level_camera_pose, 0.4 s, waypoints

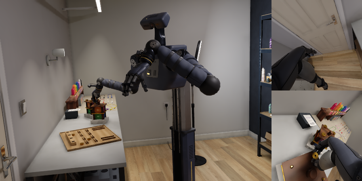R -391 446 2268, -1 100 1, -56 -1 83, 18, tips 15 31 124, 24 64 125, 7 64 125, -10 40 59, -21 40 53. L -13 189 1163, 0 100 0, 84 0 54, 96, tips 15 12 123, 21 -106 124, 4 -106 125, -13 -107 122, -28 -104 102. Base. Camera 625, -1 16 99, 100 6 0
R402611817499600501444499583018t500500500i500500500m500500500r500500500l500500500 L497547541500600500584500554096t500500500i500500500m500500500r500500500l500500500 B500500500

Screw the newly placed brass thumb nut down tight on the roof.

R402612817500600500531500595003t501508498i499496499m499495498r499501498l500501498
